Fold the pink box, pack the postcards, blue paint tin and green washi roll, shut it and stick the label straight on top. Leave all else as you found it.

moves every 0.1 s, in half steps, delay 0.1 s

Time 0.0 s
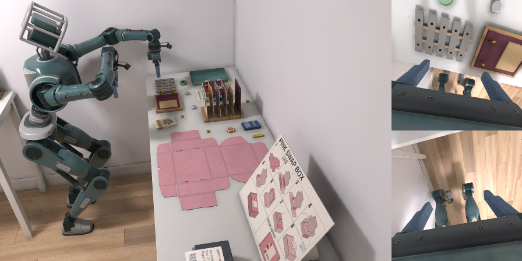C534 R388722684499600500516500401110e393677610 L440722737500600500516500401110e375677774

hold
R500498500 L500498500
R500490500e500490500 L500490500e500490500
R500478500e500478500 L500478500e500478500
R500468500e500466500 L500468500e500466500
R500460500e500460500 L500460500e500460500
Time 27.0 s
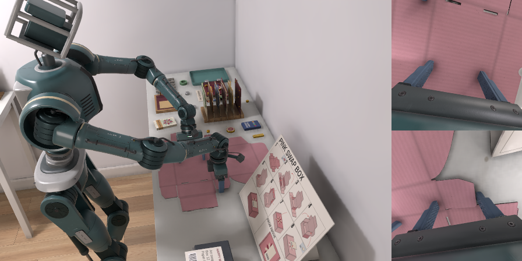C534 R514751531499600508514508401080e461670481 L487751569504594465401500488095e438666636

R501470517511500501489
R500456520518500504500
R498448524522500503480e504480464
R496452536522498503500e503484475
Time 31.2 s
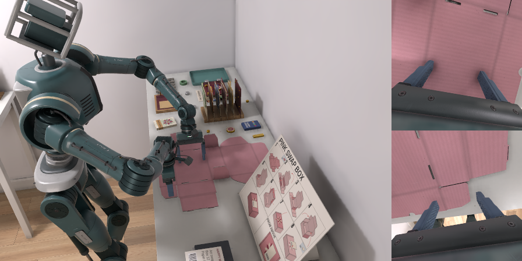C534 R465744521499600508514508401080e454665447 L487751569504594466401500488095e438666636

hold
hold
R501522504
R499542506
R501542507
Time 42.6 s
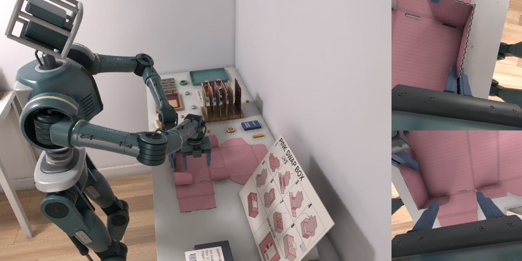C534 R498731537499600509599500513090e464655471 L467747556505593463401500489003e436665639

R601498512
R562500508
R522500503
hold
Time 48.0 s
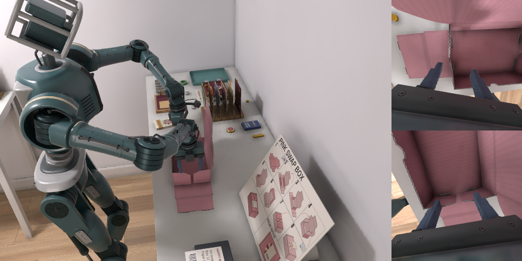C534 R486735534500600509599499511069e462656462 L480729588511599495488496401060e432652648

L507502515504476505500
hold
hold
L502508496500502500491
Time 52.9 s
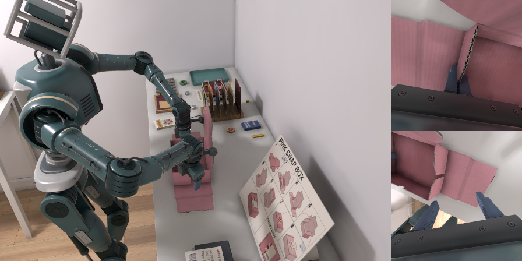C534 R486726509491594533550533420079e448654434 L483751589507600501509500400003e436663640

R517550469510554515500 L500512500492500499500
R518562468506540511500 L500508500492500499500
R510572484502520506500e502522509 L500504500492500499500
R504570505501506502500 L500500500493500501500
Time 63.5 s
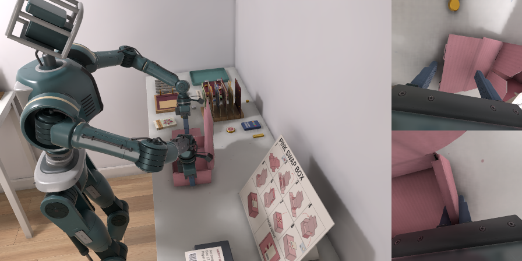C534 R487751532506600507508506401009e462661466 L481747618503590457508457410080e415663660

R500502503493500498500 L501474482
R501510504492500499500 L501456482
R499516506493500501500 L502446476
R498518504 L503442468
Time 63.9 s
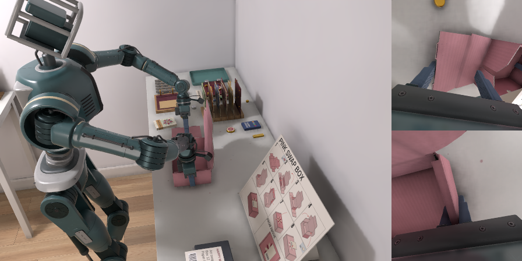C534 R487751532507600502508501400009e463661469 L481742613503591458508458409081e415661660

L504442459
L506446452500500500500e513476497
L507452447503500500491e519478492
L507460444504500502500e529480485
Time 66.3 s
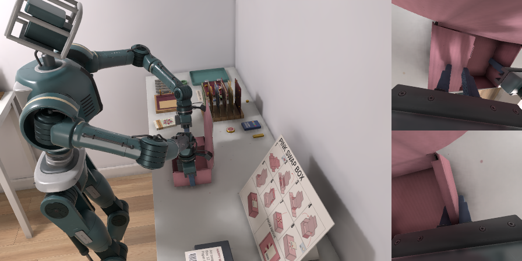C534 R487751532508600500508500400009e463661470 L484731577503595469507469405019e434657646

hold
hold
L502504499503500500500
L501508502518500501500
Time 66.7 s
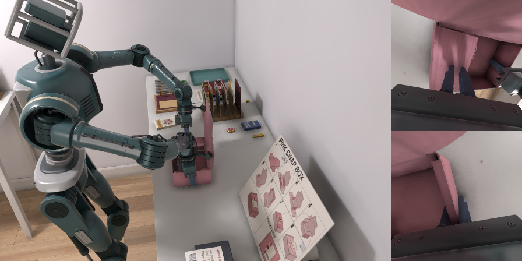C534 R487751532508600500508500400009e463661470 L484732577503595469507469405012e433657646

L501512502534500504500
L501510507541500504500
L500504516540500502515
L500502520528500503500
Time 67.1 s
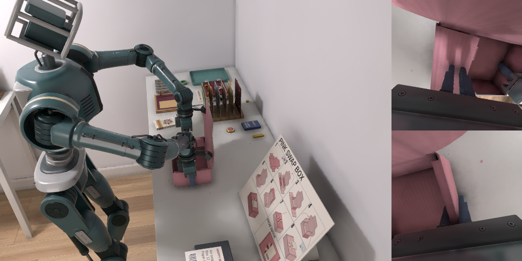C534 R487751532508600500508500400009e463661470 L484733578501600493508493401012e441653637

L502502519515500503530
L501500517
L501500517500500500540e498490507
L501504517497500500540
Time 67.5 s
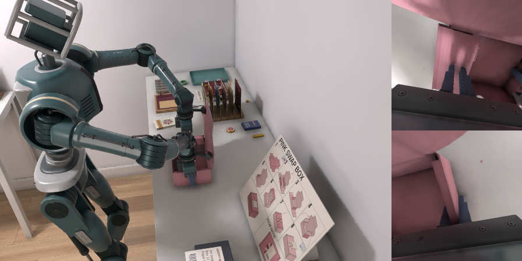C534 R487751532508600500508500400009e463661470 L483732581500600503508503400013e442652636

L501506514490500500540
L502510509474500500538
L502514503463500498500
L503510500475500497500
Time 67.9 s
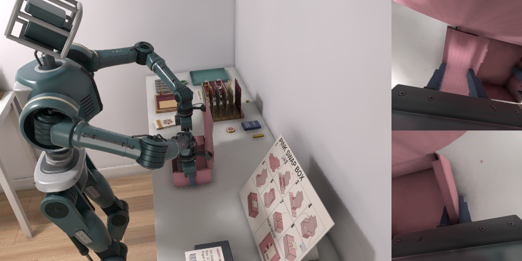C534 R487751532508600500508500400009e463661470 L483733584500600494508494400050e438652641

hold
hold
hold
L503512495
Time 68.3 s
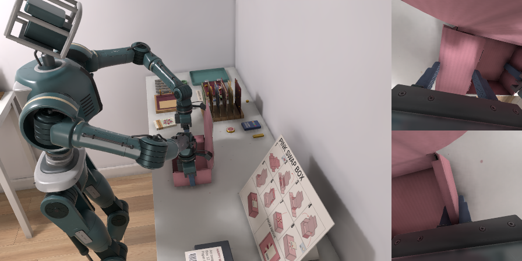C534 R487751532508600500508500400009e463661470 L483733585502599484508484402070e435654645

L503510490498500501492
L503510488
L504510489500500500500
L502510493500500500492
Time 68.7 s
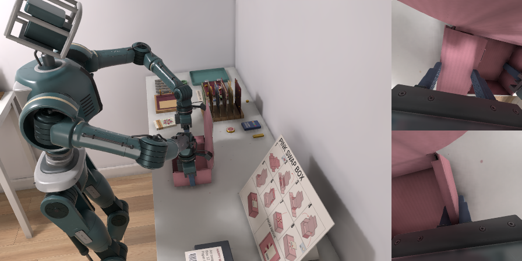C534 R487751532508600500508500400009e463661470 L483733583501599484508484402062e435654644

hold
L502510499
hold
hold
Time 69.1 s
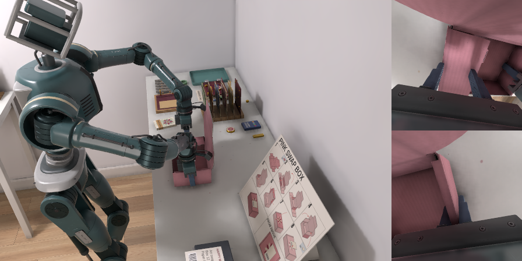C534 R487751532508600500508500400009e463661470 L483733582502599485508485401054e436654644

L501508502514500502500
L502504503528500503504
L502502506522500503500
L501502512506500501514
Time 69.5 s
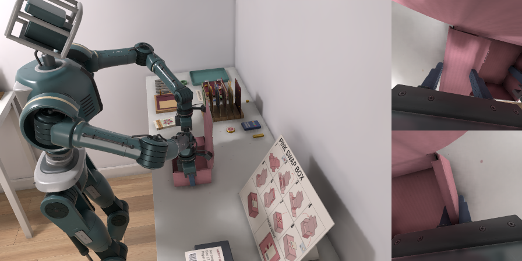C534 R487751532508600500508500400009e463661470 L483733583500600497508497400058e439653640

L501506512483500498500
L502510503468500497500
L503510500476500498500
L503506500
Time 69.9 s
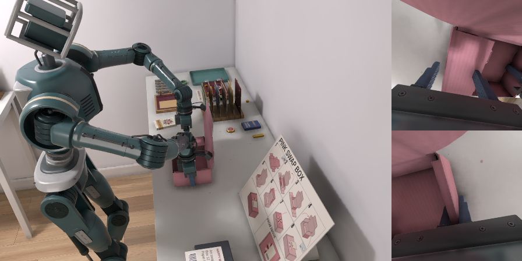C534 R487751532508600500508500400009e463661470 L483734584501599484508484402071e435654645

hold
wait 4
L503504500
hold
hold
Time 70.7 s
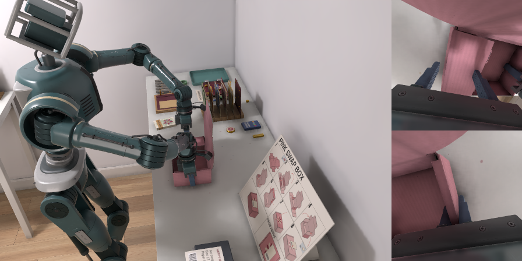C534 R487751532508600500508500400009e463661470 L483734584502598483508482402071e434655646

hold
L503512495508500501500
L504520489517500502491e527496466
L504526492518500501500e527500463
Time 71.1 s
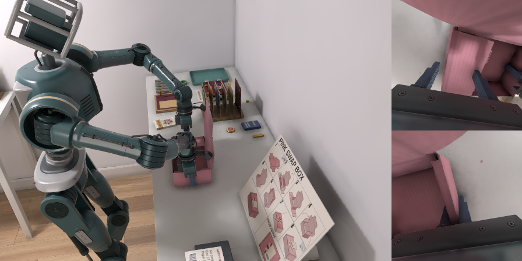C534 R487751532508600500508500400009e463661470 L483735584501599485508485402071e435655644

L501530502517500502500e519502472
L500536510514500502492
L500536510511500501500
L501538512507500502494
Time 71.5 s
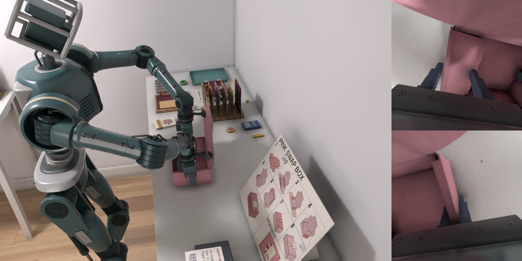C534 R487751532508600500508500400009e463661470 L483741583500600497508497400054e440656638

L502538509503500500500
L500538510500500500493
L500534510500500500500
L501520514500500500493
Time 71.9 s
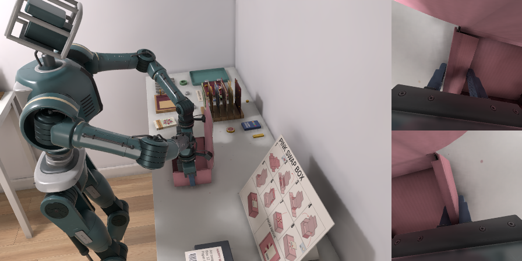C534 R487751532508600500508500400009e463661470 L483749585500600500508500400042e440660636

L501504514
L501492514500500500493
L501490514502500499500
L501492512504500492491
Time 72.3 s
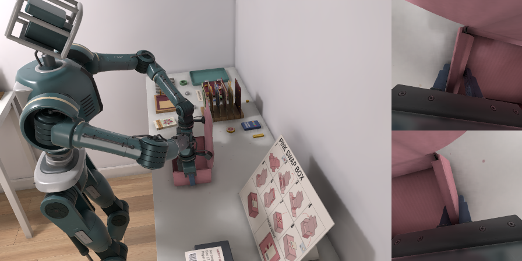C534 R487751533507600501509501400009e463661470 L483750587500600499508499400030e439660638

L501494504503500488500
L503496500503500490491
hold
L502500496502500499491
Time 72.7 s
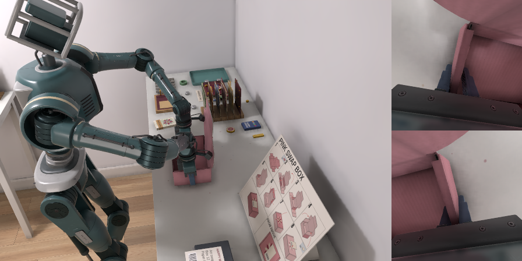C534 R487751534507600502509501400009e463661470 L483749588507600500508500400020e438659640

L502500496
L502500493500502500493
hold
L503498490497500500495
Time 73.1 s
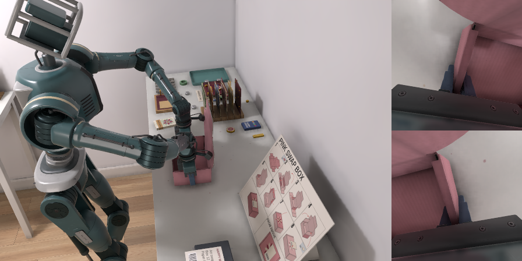C534 R487751533507600502508501400009e463661470 L483749589507600502508501400011e438659640

hold
hold
L501500489
L501510489497502500496
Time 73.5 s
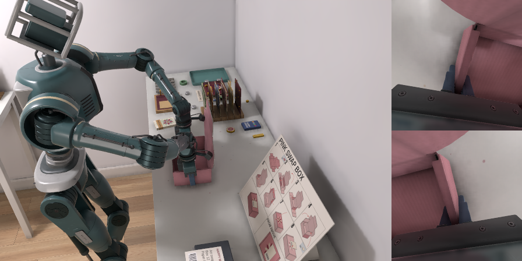C534 R487751533507600501508501400009e463661470 L483749589507600502509502400009e438659640

L501520489
L501526489
L500534490e505514486
L500538490e505514486
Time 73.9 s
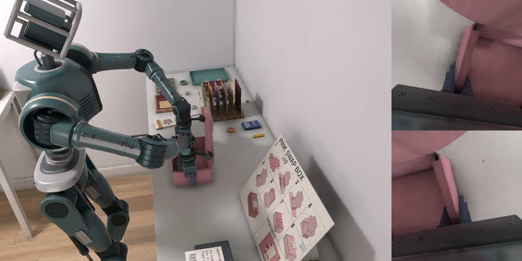C534 R487751533507600501508500400009e463661470 L483750589507600502508501400009e438660639

hold
hold
hold
R496510498500498500511 L498518494497500502511
R497502500 L498506497
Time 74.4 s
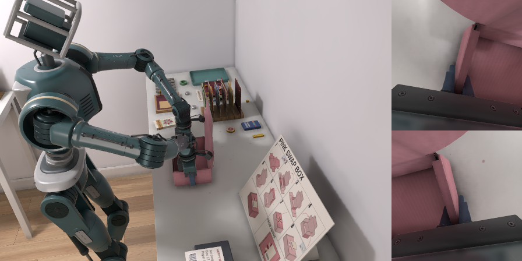C534 R487751533507600501508500400009e463661470 L483751589508600502508501400009e438660639

R497498502 L498500497
R498488504500500500500 L502484499
R498452501 L500454500
R500418500 L500422500
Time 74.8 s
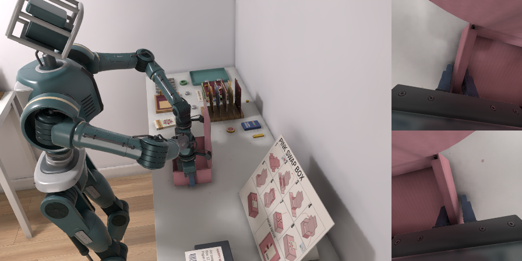C534 R487749533507600500509500400020e463659469 L483749589507600501508500400020e437658641

R500404500e507442479 L500408500e496448518
R499412498500500500491e504448482 L498416501501500502491
R499452498e502470493 L500454503
R500494500e501494502 L500496500
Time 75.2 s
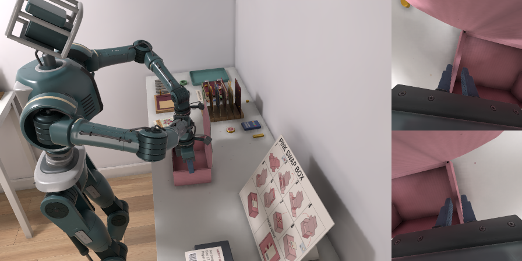C534 R487732533508600501509500400018e464650465 L483732589507600501508500400020e437650644

R501522502500500503495 L500522500500500500495
R501528502 L500528500
R500532500500500500497 L500530500500500500497
R499532498 L500534500
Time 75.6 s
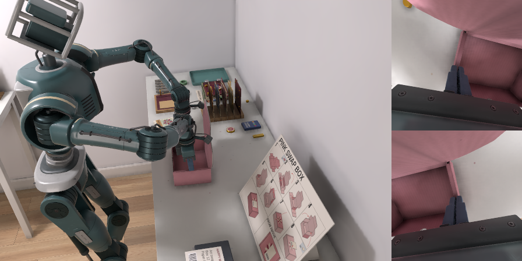C534 R487734533507600501509500400000e464651466 L483733589507600501508500400000e437651643

R499532496 L500536503
hold
hold
hold
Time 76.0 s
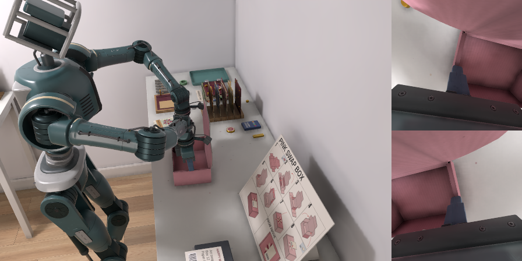C534 R487734534508600502509501400000e464651466 L483734589508600501508500400000e437651643

R499490496 L500494503
R500454490498500501500 L496458508498500501540
R503442475501500494500 L488450527498498497540e476470534
R498458448500500487500 L469470552498494494540e458472550
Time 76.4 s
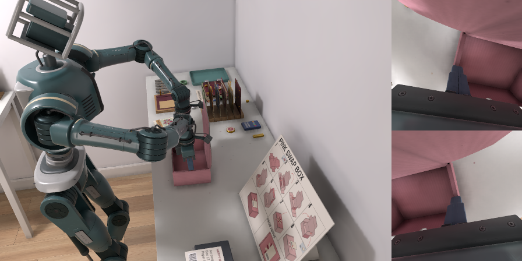C534 R487728532507600501509500400000e464647462 L483729590507600500508499400008e434648647

R500470422501500482500 L456492580498492491540
R503470406501500479500e460470404 L450502595498492491540
R501468400503500478500e448468401 L445508602498490491540
R502466402503500478500 L443510603501490492540
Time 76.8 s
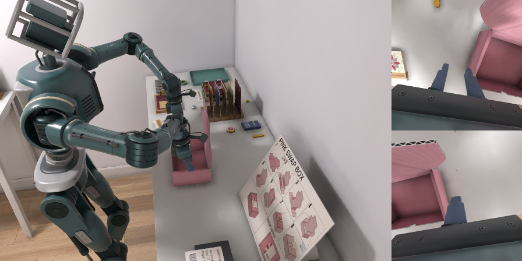C534 R487722517519598502509500400000e459643448 L474727605512599500513498401040e422646659

R500472416501500482500 L445516604504492492540
R501478433499502486500 L446518606504492492540
R501488466 L445518604504490492533
R501496489500500497500 L445516604505488491500
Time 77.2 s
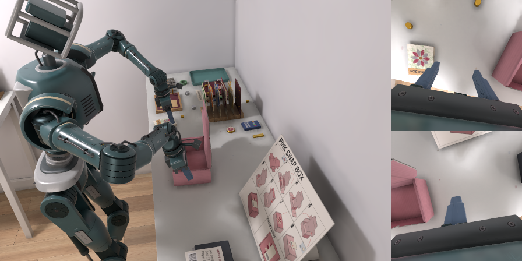C534 R487715499533594503509500400000e446639431 L462729627519598502520498402076e399646670

L454510587504490492500
R500502500 L465506568504492492500
L481502538
hold
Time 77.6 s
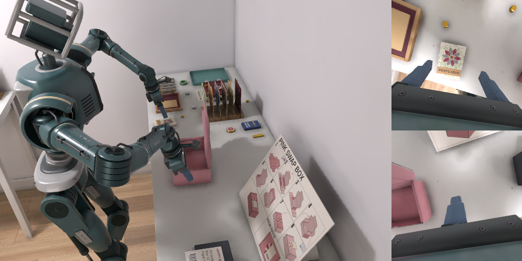C534 R487715498534594504509501400000e445639429 L452732646525597506527499404100e379645674

hold
hold
hold
hold
L500500500
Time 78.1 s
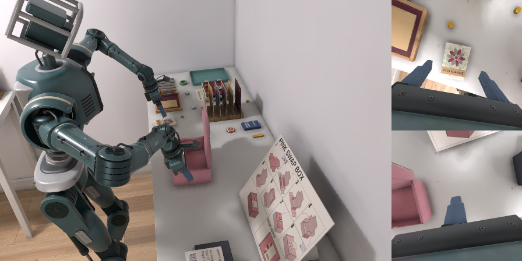C534 R487715498534594503509500400000e445639429 L451732648525597507527500404100e377645674

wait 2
L503532500500498500500
L506566501500496500500
L508584501500496500500e552516495
L508578501500496500496e551514493
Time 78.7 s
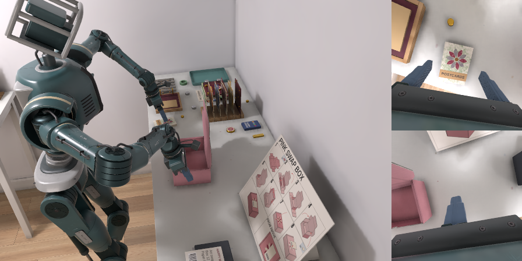C534 R487715498534594503509500400000e445639429 L452743648525597508529500404100e384647673

L507554502
L501530502500500500496
L500512500
L500504500500500500496
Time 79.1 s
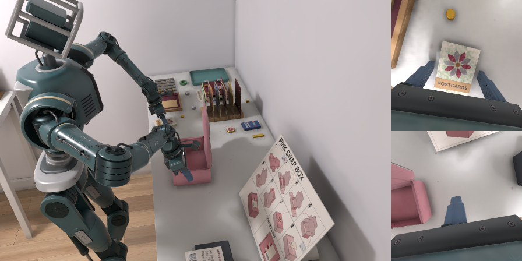C534 R487715498534594503509500400000e445639429 L453751648525597508530500405092e390649672

hold
L500500500500500500496
hold
L500500500500500500496
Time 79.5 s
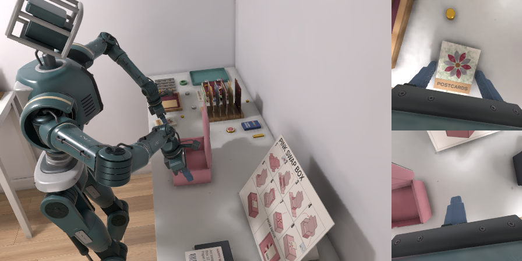C534 R487715498534594503509500400000e445639429 L453751648525597508530500405084e390650672

hold
L500500500500500500496
hold
L500500500500500500496
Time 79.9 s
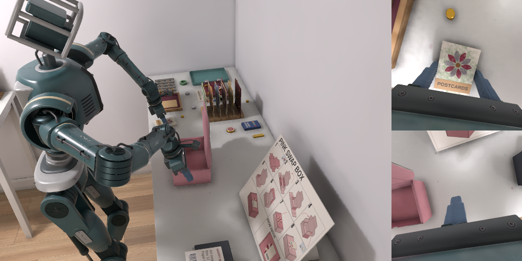C534 R487715498534594503509500400000e445639429 L453751648525597508530500405076e390650672

hold
L500500500500500500496
hold
L500494500500500500496
L500466500
L500434500500500500505
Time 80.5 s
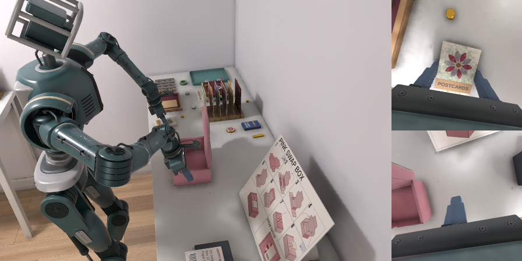C534 R487715498534594503509500400000e445639429 L453751648525597508530500405074e390649672

L500420500
L500424500
L500452500
hold
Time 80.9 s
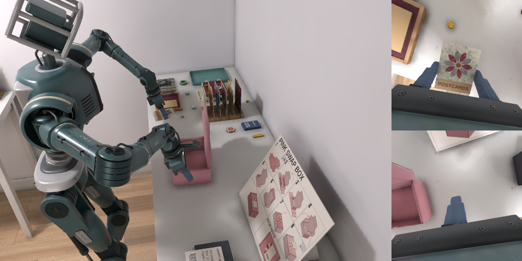C534 R487715498534594503509500400000e445639429 L453736648525597508530500405073e381645674

hold
hold
hold
L510494474500504500500
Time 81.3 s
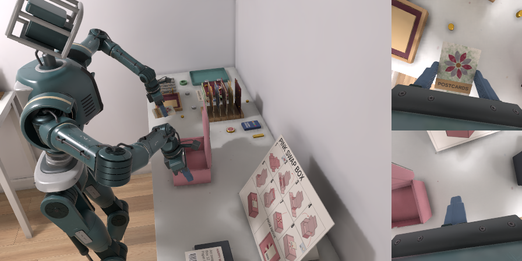C534 R487715498534594503509500400000e445639429 L453734648525597508530500405073e380645674

L521490443498506501500
L530484415500508503500
L532480401500510503500e582500484
L532474391498510501500e588500477
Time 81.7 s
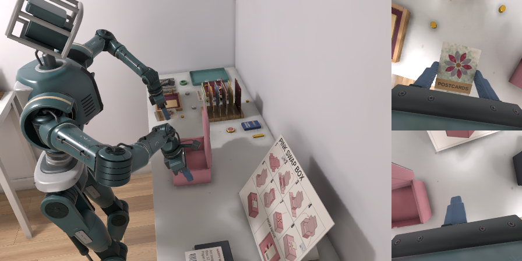C534 R487715498534594503509500400000e445639429 L458731635524597506525500403073e388646673

L529474394498510501500e587496472
L527476392498508501500
L529474391501508502500
L526476391500508503500
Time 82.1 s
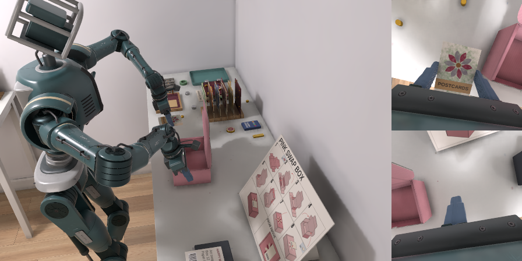C534 R487715498534594503509500400000e445640429 L465726611523597504519500402073e408645667

L527482392498506501500
L532486391500506500500e589504428
L533492390500506500500e586504418
L539498391499506498500e576506415
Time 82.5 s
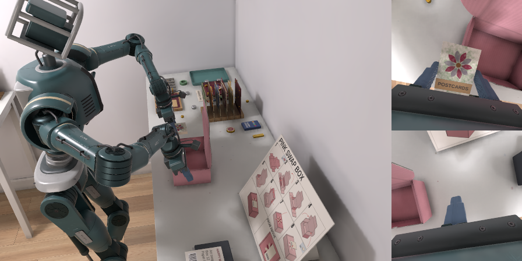C534 R487715498534594503509500400000e445639429 L471722588523597504514500401073e428646654

L543504393498506497500e567514410
L547512397499506496500e558516406
L548516402e550518402
L543516415500504497500
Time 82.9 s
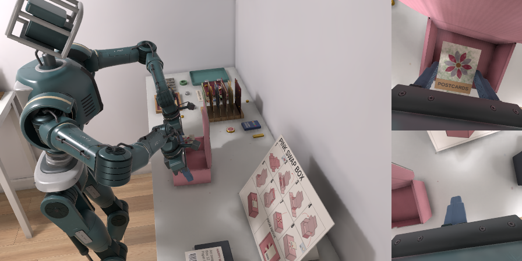C534 R487715498534594503509500400000e445639429 L482724562524597503510500401073e446650629

L535514437499504496500
L521510468
L508504491499502498500
hold
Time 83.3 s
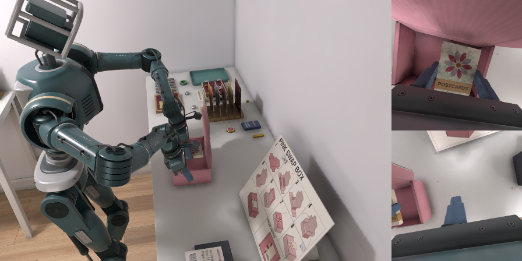C534 R487715498534594503509500400000e445639429 L487727554526597502508500400073e449652621

hold
hold
hold
L501526502
L503554500
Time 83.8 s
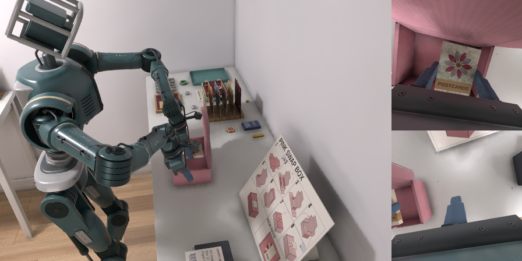C534 R487715498534594503509500400000e445639429 L487727554526597501508499400073e449652621

L503566500
L503562498e499530483
L500564500e500530480
L500562500
